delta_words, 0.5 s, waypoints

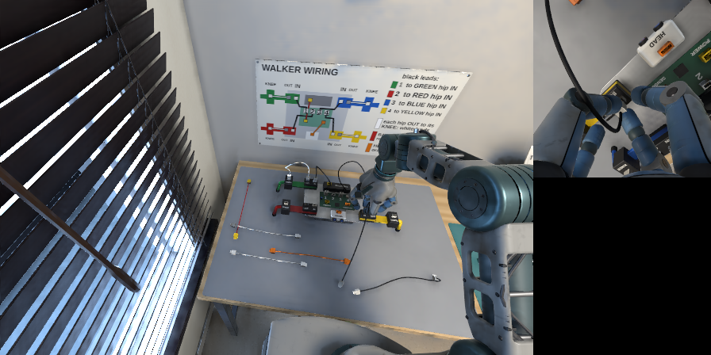R 332 684 480, 0 100 0, 15 0 99, 2, tips 0 -13 157, 28 0 160, 0 8 156, -45 0 160. Base. Camera 806, 0 75 66, 100 0 0

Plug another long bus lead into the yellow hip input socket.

R down 11 tipaway 0 close 2t500520489i500500500m500470476r500500500 B500500500
